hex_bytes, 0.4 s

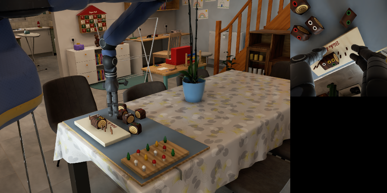R -190 522 1286, 0 100 0, 7 0 -100, 73, tips 0 -49 176, 15 47 178, -15 47 178. Camera 670, -1 34 94, 100 4 0

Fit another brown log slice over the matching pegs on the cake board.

AC88FA8D48048010E5830800800800800800800800800800
